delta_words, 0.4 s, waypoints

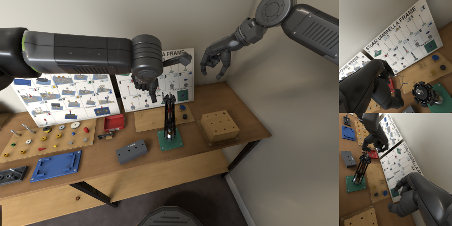R 151 274 434, 0 100 0, -85 0 52, 20, tips 15 22 124, 15 71 126, 7 44 74, -10 40 66, -21 39 59. L -67 338 391, 0 100 0, 31 0 -95, 22, tips 16 -21 106, 17 -72 108, 6 -44 67, -10 -41 59, -22 -41 54. Base. Head 1 44. Camera 593, 0 74 67, 100 0 0

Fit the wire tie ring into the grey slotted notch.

R down 1t500500500i500500500r500500500l499500500 L right 31 up 52 near 16 ccw 17 close 15t501498500i500504500m500500500r500501500l501501501 B500500500 E499500
